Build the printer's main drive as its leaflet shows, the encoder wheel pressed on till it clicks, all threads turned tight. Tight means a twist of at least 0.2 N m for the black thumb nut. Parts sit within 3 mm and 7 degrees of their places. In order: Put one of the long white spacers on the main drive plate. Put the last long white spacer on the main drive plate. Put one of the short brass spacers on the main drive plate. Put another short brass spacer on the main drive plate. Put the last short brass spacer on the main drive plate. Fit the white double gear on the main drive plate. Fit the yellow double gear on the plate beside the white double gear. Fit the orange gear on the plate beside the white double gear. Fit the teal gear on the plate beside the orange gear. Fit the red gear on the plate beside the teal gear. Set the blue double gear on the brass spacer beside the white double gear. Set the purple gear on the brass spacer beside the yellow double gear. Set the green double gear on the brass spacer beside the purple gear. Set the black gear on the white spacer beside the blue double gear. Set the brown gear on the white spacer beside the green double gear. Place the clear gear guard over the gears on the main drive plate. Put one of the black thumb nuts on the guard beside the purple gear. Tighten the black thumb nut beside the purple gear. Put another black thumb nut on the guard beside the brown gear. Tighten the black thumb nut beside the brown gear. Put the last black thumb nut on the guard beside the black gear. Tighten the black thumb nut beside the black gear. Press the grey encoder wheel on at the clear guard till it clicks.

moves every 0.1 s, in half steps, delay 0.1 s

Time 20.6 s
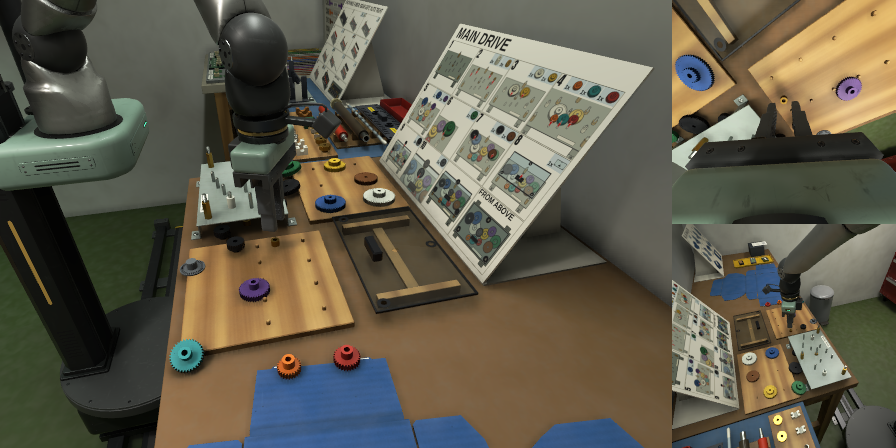C533 R478583375500600500479500402021e430469429

R500532500
R500534500
R501528502
R501520502
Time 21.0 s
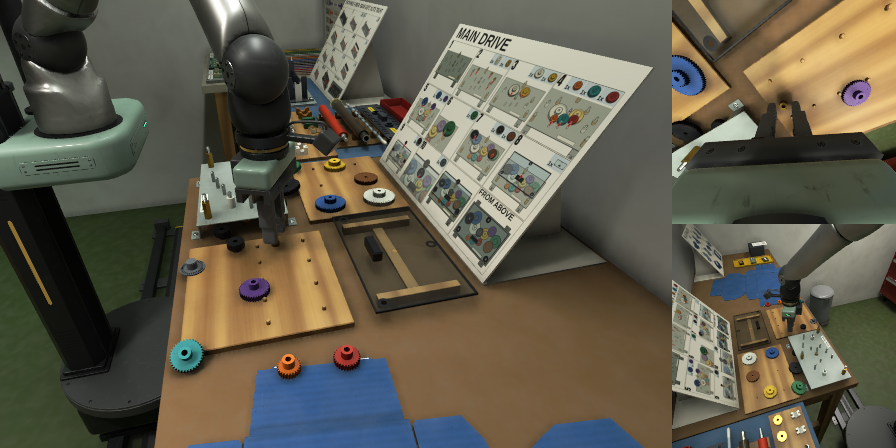C533 R477589375500600500479500402021e432472427

R500510500
hold
hold
R500500500500500500488
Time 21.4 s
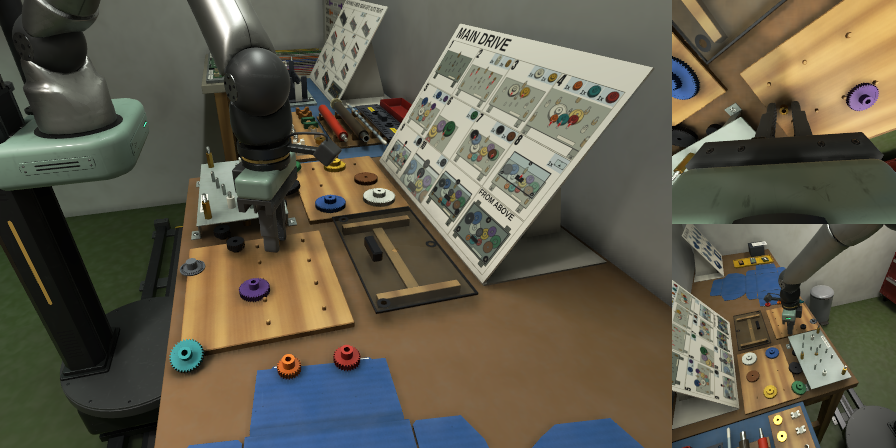C533 R477592375500600500479500402021e433473426

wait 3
R500500500500500500497
hold
hold
R499484503
R497464508
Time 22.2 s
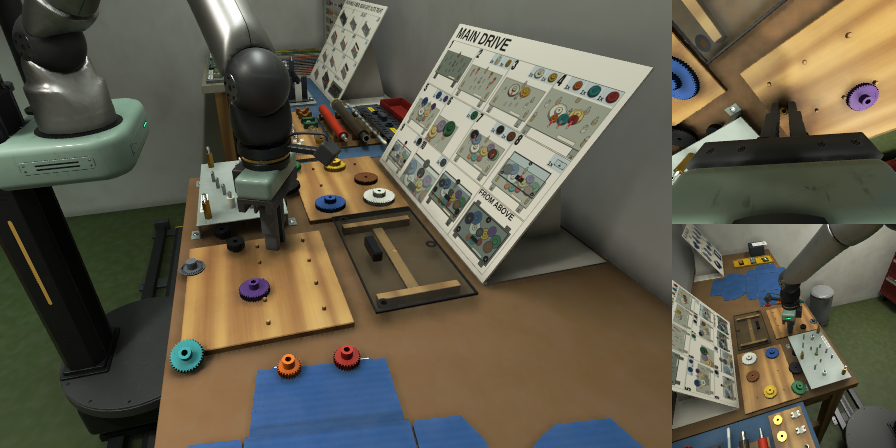C533 R477592375500600500479500402012e433473426

R490450527499502498500
R485444549500504500500
R478448570500504500500e468450559
R475460583500506500500e466452564
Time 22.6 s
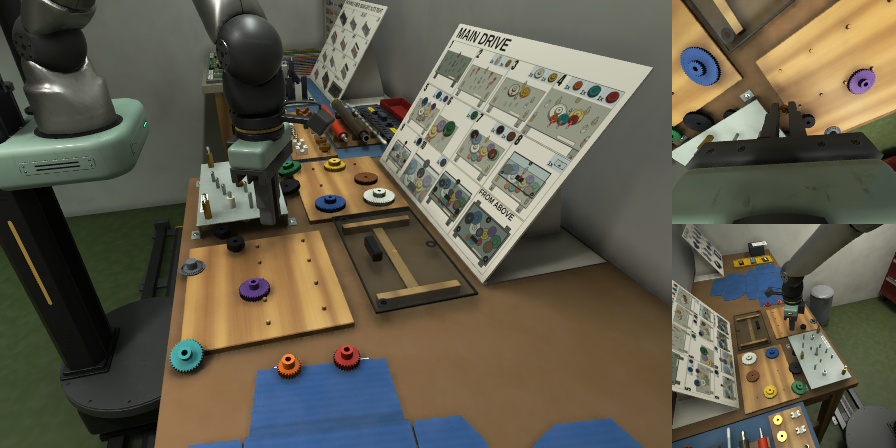C533 R476582381500600500478500402012e428465432

R474476585501506502500e468458555
R476490575501506502500
R481498558
R488500536500502500500
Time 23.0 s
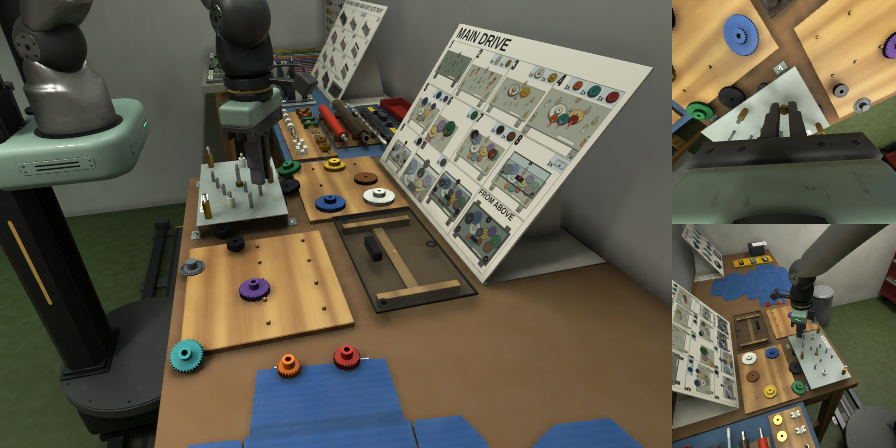C533 R470576399500600500474500404012e421456445

R495502518
hold
hold
hold
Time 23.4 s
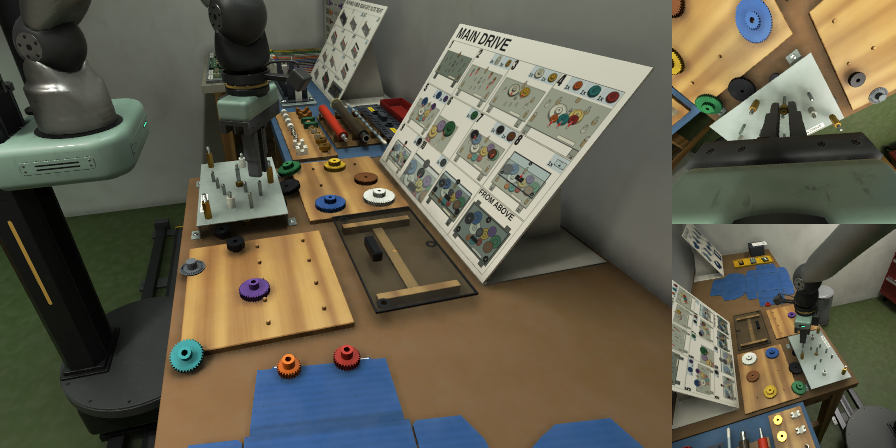C533 R468576404500600500473500404012e419454447

hold
R500508500
R497516499
R497518499
R500518500
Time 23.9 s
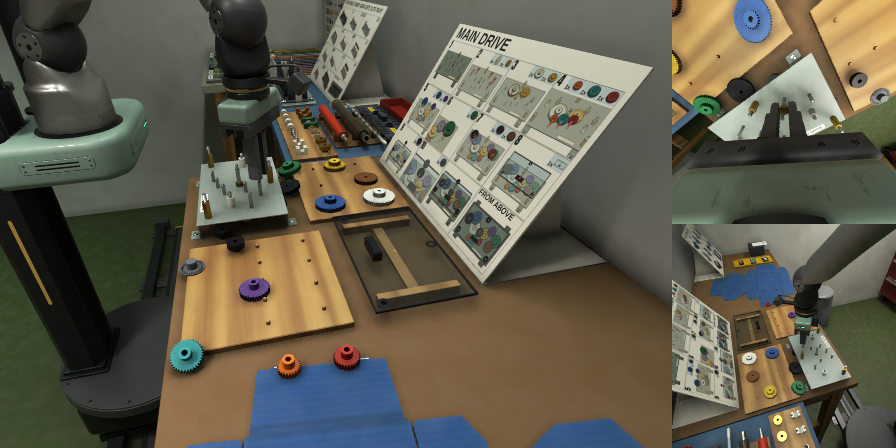C533 R468578404500600500473500404012e420455447

R501522502
R500528500
R498526501
R500522500
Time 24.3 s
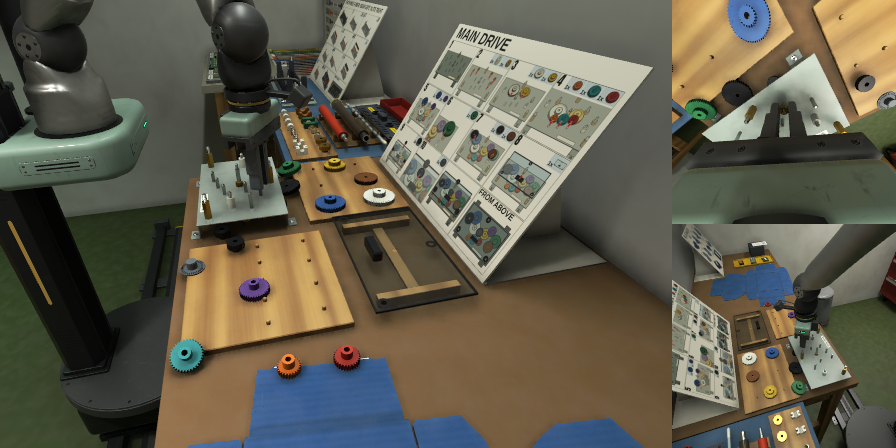C533 R468582404500600500473500404012e423457445

R500514500
hold
hold
hold
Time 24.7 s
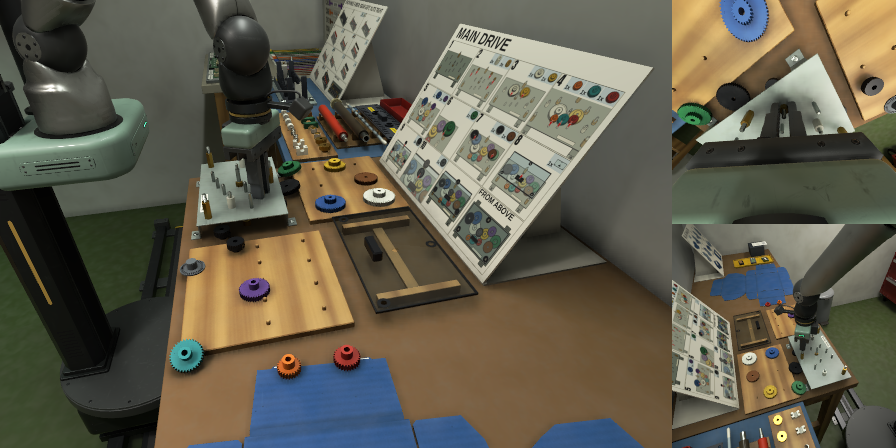C533 R468586404500600500473500404012e424459444

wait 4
R502500499500500500505
hold
R500500500
hold
hold
hold
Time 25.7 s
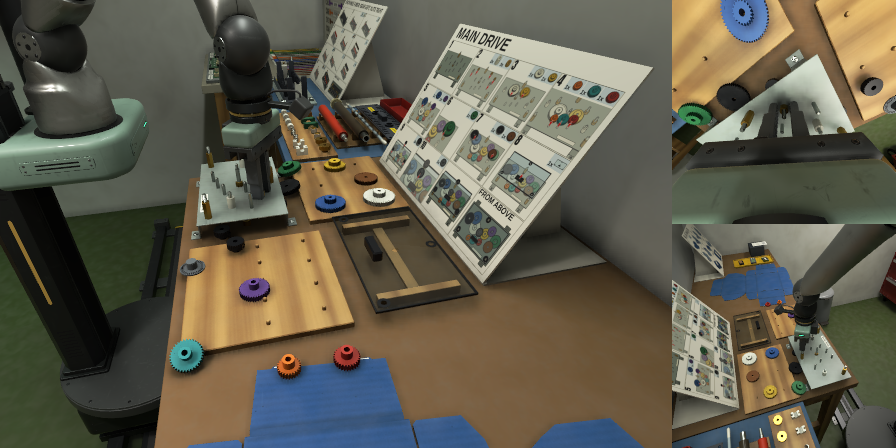C533 R468586404500600500473500404017e424459444

R500482500
R497462499501504502500
R492446497503522507500
R484440494507542514500
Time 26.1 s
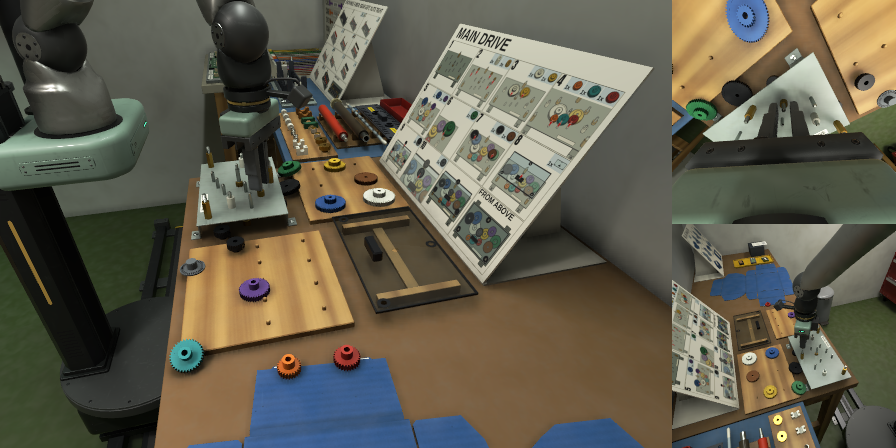C533 R468580404499600501469500405017e422457445

R476458491513564523500
R469484490519580526500
R468500488525586526500
R466504489527588520500
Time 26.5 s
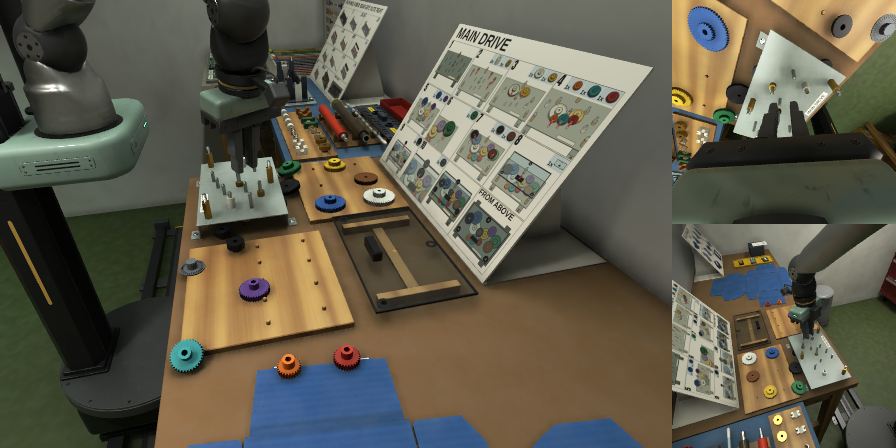C533 R462573402486598516426501433017e423457446

R466506489531588514500
R466506489534588511500
R465508487535586504500
R466510489534586497500
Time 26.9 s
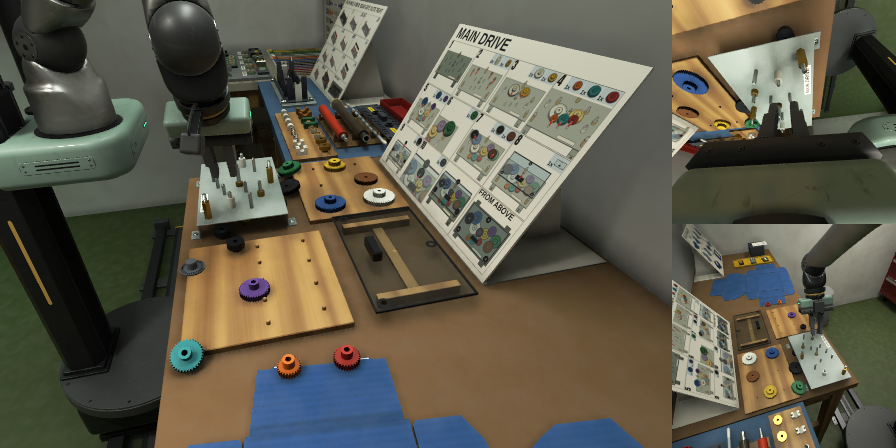C533 R455574400494590543401500487017e426462435

R466512489533586491500e475504446
R468516488532588487500
R468520488529588482500
R468522488525586477500
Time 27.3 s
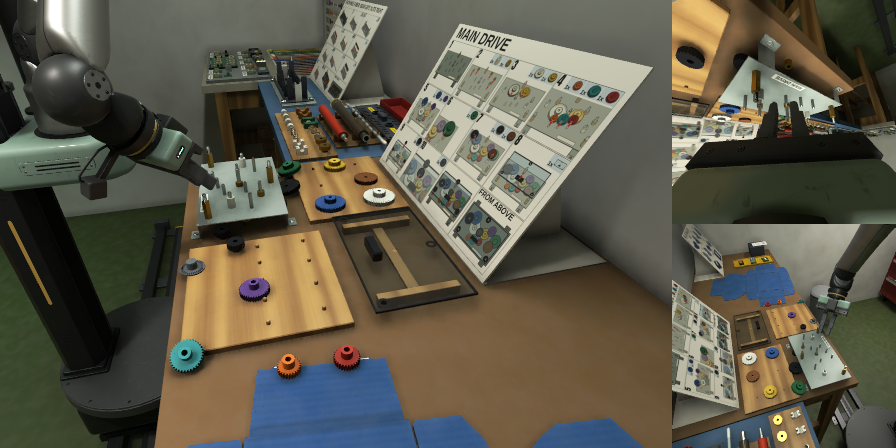C533 R447577397540574554419500559017e420463423

R469524490519580475500
R472526491515572475500
R478522490509554481500
R488516493503534488500
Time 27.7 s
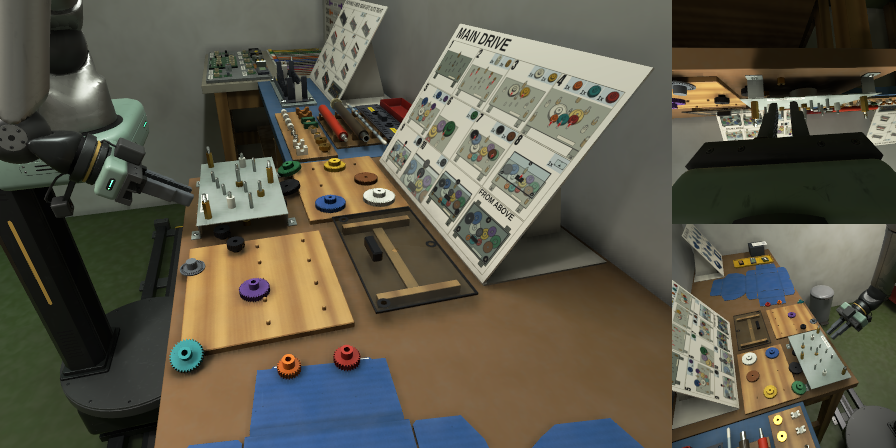C533 R440583395577557529465499594017e412465410

R496508497501518493500
hold
R500500500
hold
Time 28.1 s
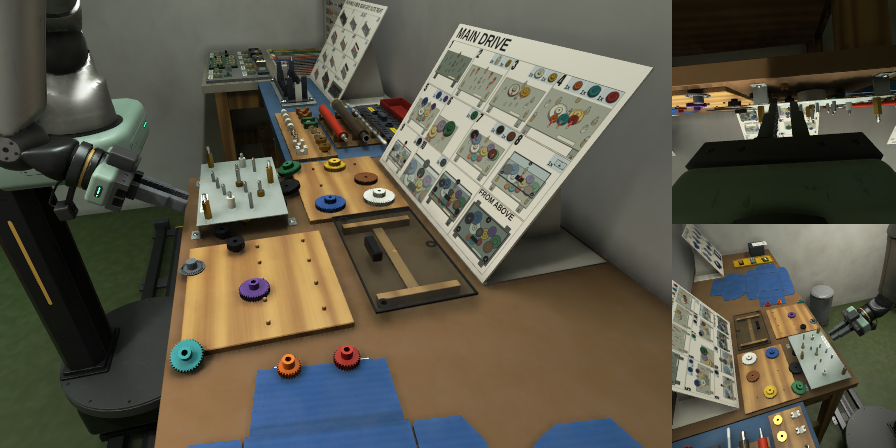C533 R439584395583553520476500597017e411468406

R500502500
R504508505
R510516507
R509524505e521522492
R505526502
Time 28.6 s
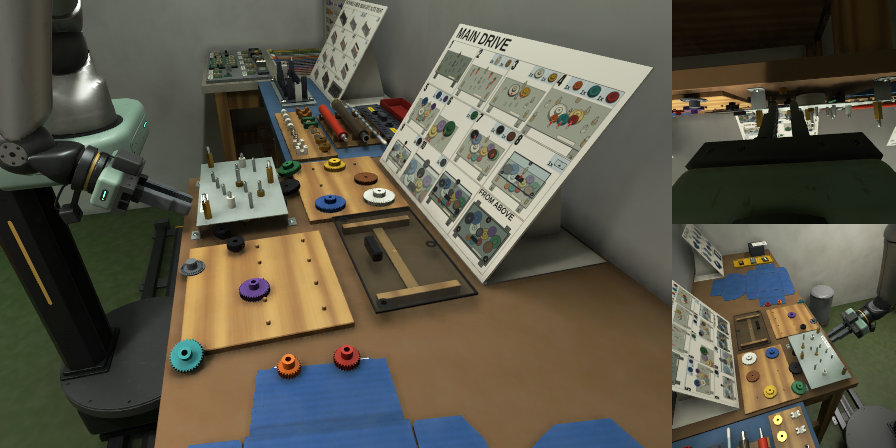C533 R441587396582553520476500597017e412469405

R503524501
R503518501
R507510501
R511504504
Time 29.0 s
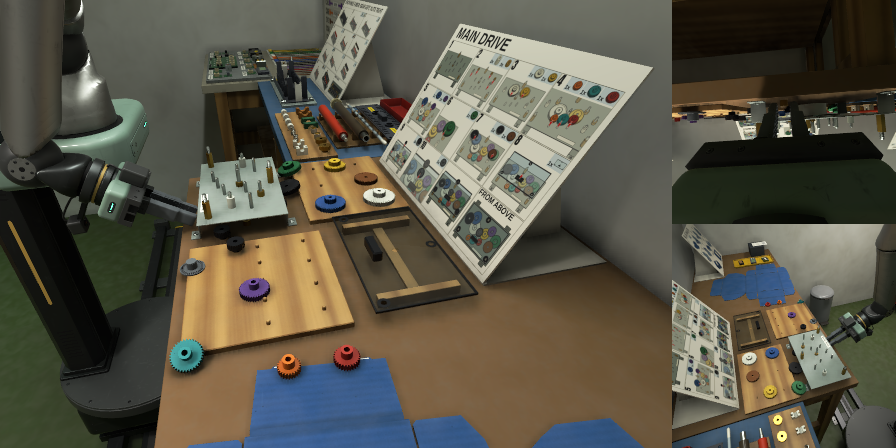C533 R442591396582553520476500597017e416474403

R513500505
R515500504
R512502501
R505502502
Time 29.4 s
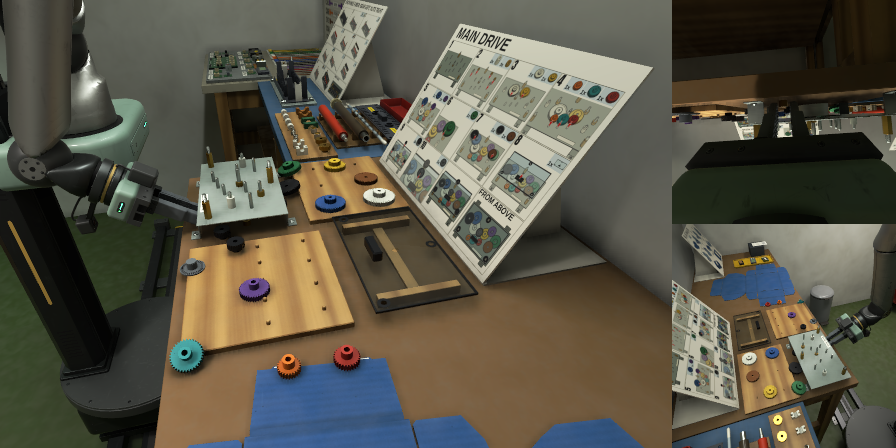C533 R444592397582553520476500597017e417475404

hold
R500500500
R500500500500500500492
hold
R500500500
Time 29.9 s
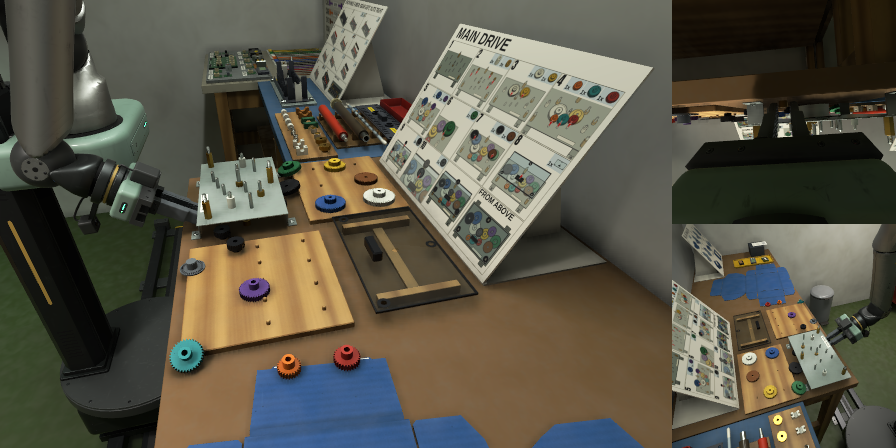C533 R445592397582553520476500597017e417475404

hold
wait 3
R495498498
R489498496
R485498496
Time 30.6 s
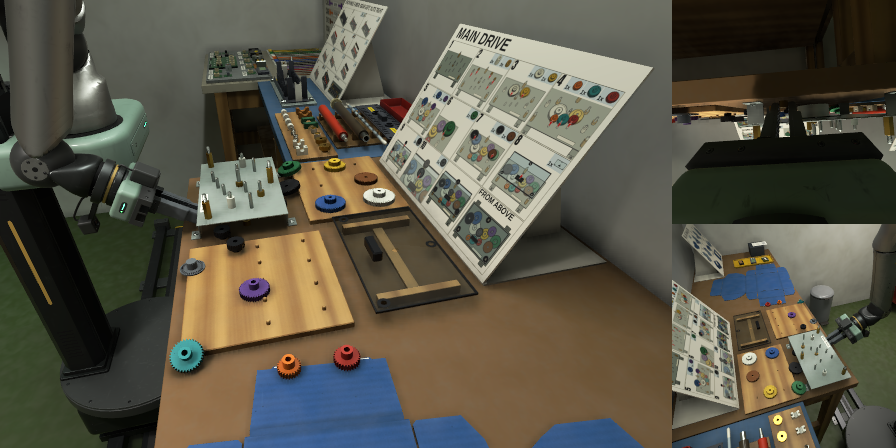C533 R445592397582553520476500597012e417475404

R485492496
R488482497
R493462499
R502440499500496500500
